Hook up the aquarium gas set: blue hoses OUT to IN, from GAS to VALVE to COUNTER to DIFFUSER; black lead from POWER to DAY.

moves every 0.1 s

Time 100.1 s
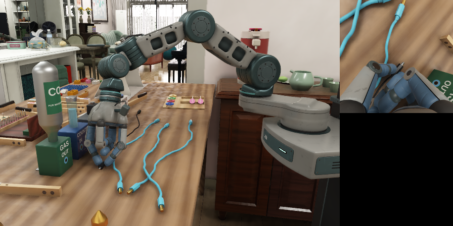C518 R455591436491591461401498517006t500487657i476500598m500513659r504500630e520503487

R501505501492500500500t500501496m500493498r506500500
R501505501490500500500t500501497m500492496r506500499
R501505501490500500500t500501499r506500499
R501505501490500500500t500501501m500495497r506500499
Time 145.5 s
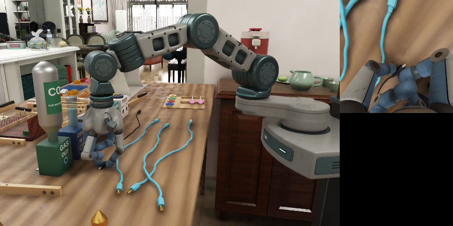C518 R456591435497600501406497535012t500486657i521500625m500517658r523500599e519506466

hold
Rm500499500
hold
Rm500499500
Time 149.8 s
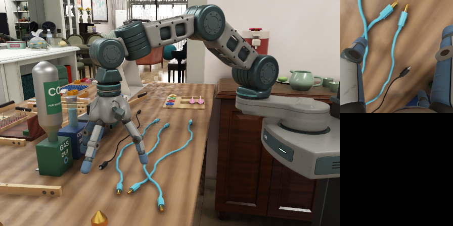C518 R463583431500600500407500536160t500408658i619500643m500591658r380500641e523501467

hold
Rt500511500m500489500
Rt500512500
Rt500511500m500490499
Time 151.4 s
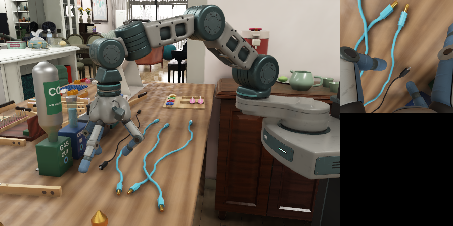C518 R463583431500600500407500536060t500464637i624500638m500543650r376500638e523501467

Rt500510486m500487474
Rt500510494m500489481
Rm500490489
Rt500506499m500491496
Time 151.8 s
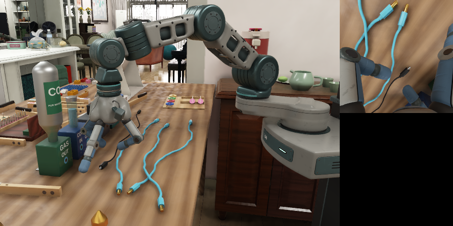C518 R463583431500600500407500536034t500475627i624500638m500529629r376500638e523501467

hold
Rt500501500m500499499
Rt500502499i499500501m500497498r502500502
R499500500t500500501i500500499m500499499r500500499
Rt500502499i499500501m500497498r501500501
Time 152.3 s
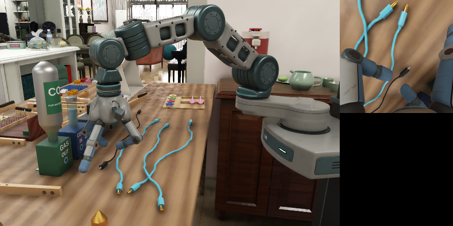C518 R463583431500600500407500536026t500478627i624500638m500524627r376500638e523501467

R498501501t500503498i495500505m500495497r504500503
Rt500499500i501500500m500499501r500500499
R498501501t500498501r498500498
R498501500
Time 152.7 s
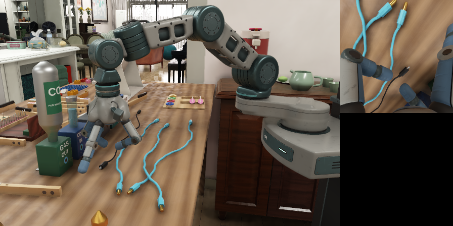C518 R462584432500600500407500536025t500478627i623500639m500522627r376500638e523501467

R498501500
R498501501
hold
R498501501
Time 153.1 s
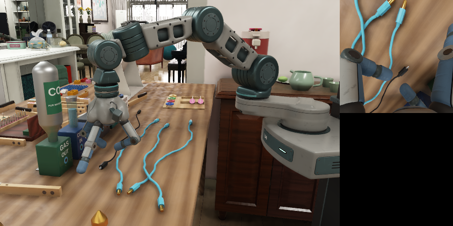C518 R461584432500600500407500536025t500478627i624500638m500522627r375500637e522502466

hold
R498501501
R498501501
R498501501
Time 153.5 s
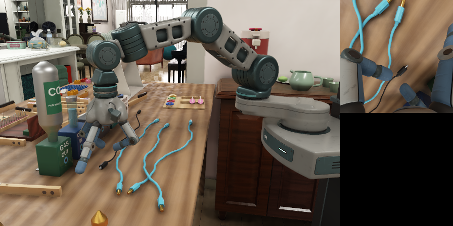C518 R460584432500600500407500536025t500478627i624500638m500522627r375500638e522502466

R498501500
R498501501
hold
R498500501
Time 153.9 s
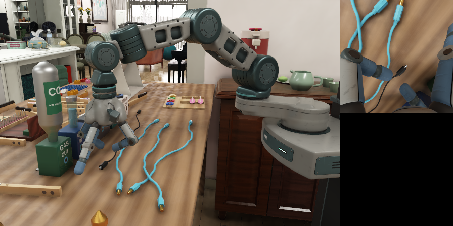C518 R460585433500600500407500536025t500478627i624500638m500522627r375500638e521503466

R498500501
R498501501
R498501501
R498501500
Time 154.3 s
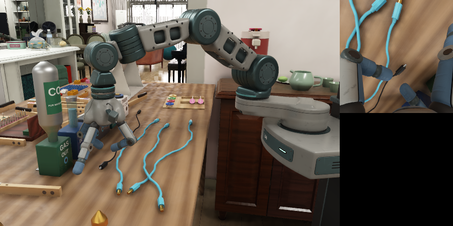C518 R459585433500600500407500536025t500478627i624500638m500522627r375500638e521503466

R498501500
hold
R499501501
hold
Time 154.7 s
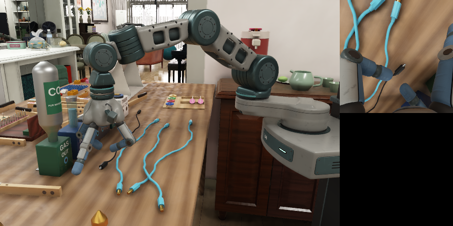C518 R458586433500600500407500536025t500478627i624500638m500522627r375500638e520504466

hold
hold
R499502500500499500500
R498505501500497500500
R496510502500494500500
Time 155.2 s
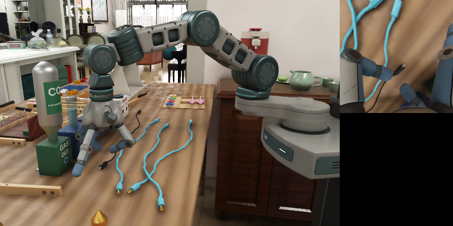C518 R458587433500600500406500533025t500478627i624500638m500522627r375500638e520504466

R495515502500491500500
R495517502500492500500
R496516502500494500500
R498513501500496501500
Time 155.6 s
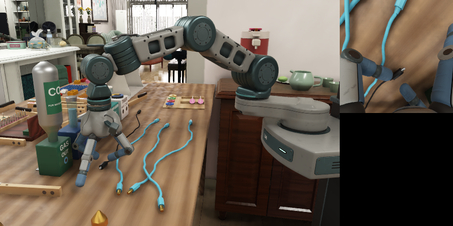C518 R456594434500600500403500523025t500478627i624500638m500522627r375500638e517508465

R499511500e500507501
R500509500
R500507501
R500506500i501500499
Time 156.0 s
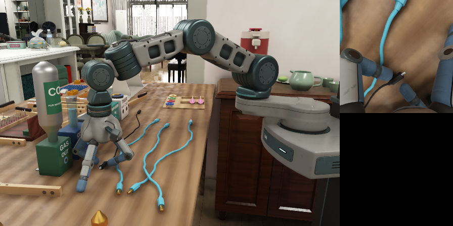C518 R456597434499600500402499522025t500478627i625500637m500522627r375500637e517510466

R501506500i501500499r501500501
R501506500
R501505501
Ri498500502r504500504
Ri497500503
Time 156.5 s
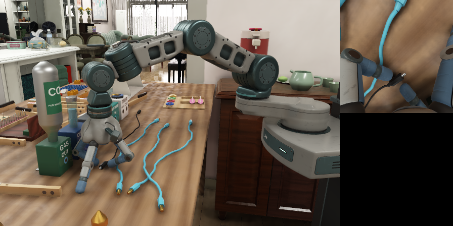C518 R456598434499600500402499521025t500478627i628500634m500522627r373500635e517510465

Rr505500505
Ri496500504
Ri495500505r505500505
R500505500i494500505
R500506500i494500506r506500505
R501507501i492500507
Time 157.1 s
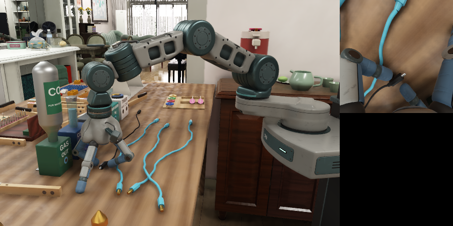C518 R456598434499600500402499521025t500478627i628500634m500522627r373500635e517511465

R501509501r506500505
R501510501i490500509r507500506
R501511501i491500508r506500506
Rr507500506
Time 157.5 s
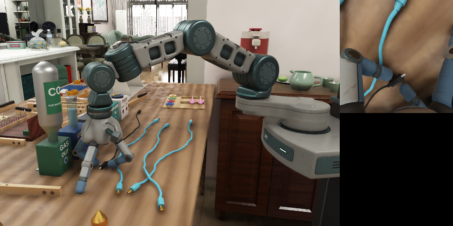C518 R455598434499600500402499521025t500478627i628500634m500522627r372500634e517511465

Rr507500507
Ri488500511r511500511
Ri487500511r512500511
Ri487500512
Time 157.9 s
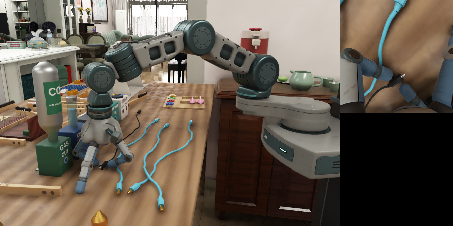C518 R455598434499600500402499521025t500478627i628500634m500522627r372500634e517511465

Rt500505500i492500508m500495500r509500508
Ri495500505r506500505
Rt500505500i496500504m500495500r505500505
Rt500505500m500495500r505500505
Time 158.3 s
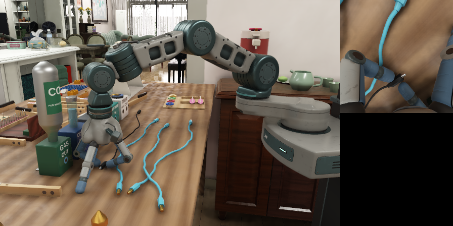C518 R455598434499600500402499521016t500483627i628500634m500518627r371500633e517511465

Rt500505500m500495500
Rt500505500i495500505m500495500r506500506
Rt500500499m500499499
Rt500502498i493500507m500497497r507500507
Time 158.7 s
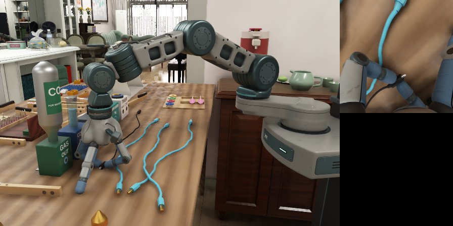C518 R455598434499600500402499521009t500487628i629500633m500514628r370500632e517511466

Rm500496497r508500508
hold
hold
R501505501r507500507
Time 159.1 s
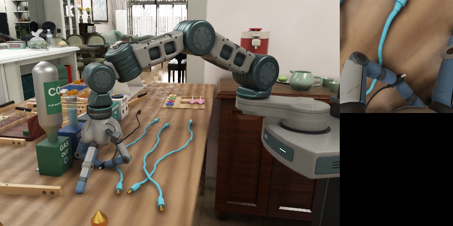C518 R455598434499600500402499521008t500487627i629500633m500514627r370500632e517511466

R501501501
R501498501
R501495501t500502499i493500507r506500506
R501493501i493500507r506500506
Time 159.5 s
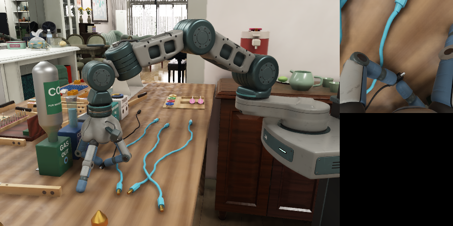C518 R456597434499600500402499522006t500488627i624500638m500512627r375500637e517510466

R500492501i493500507r506500506
R500491500i492500506m500497498r507500506
R500491500i492500506r507500506
R500494500i493500505r507500505
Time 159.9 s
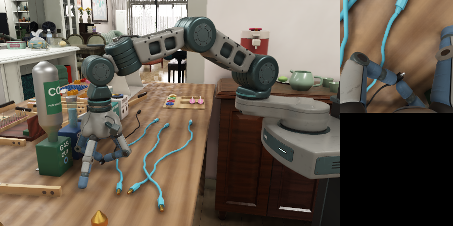C518 R456593434499600500402499522006t500488627i615500646m500512627r382500644e518508466

Ri493500505r507500505
Ri493500505r506500504
Ri495500503r507500504
hold
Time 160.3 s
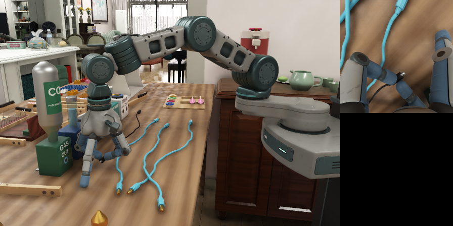C518 R456593434500600500402499522006t500488627i607500651m500512627r390500649e518508466

R500499500r506500503
R500498499500501500500i498500501r505500503
R501496499500502500500
R502494499500504500500i497500501
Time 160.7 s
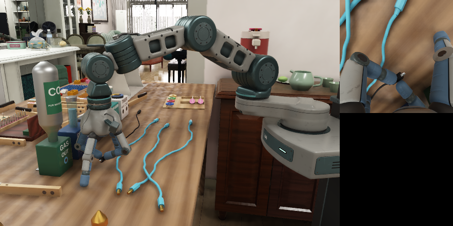C518 R456592434500600500403499523005t500488627i605500652m500512627r397500653e518508466

R503492498500507500500
R503491497500510500500t500501499i498500501
R504493496500512500500t500503501i521500485m500497502r478500485
R505495496500515500500t500504502
